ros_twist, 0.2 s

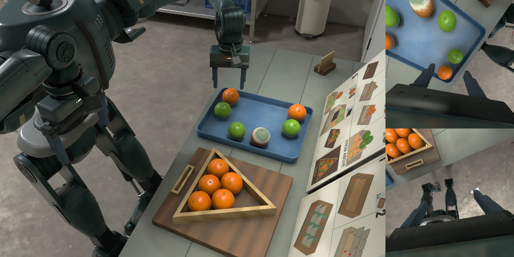R 261 -177 278, 0 0 -100, 0 -100 0, 110. L 350 305 123, -1 -1 -100, -92 -39 1, 69. Base. Camera 730 -495 781, -40 61 -69, 86 51 -5

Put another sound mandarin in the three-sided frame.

right_twist: {linear: {x: 0.000, y: 0.000, z: 0.000}, angular: {x: 0.00, y: 0.00, z: 0.00}}
right_gripper: {position: 0.110}
left_twist: {linear: {x: -0.052, y: 0.170, z: -0.071}, angular: {x: -0.01, y: -0.01, z: 0.44}}
left_gripper: {position: 0.069}
cmd_vel: {linear: {x: 0.000, y: 0.000}, angular: {z: 0.00}}
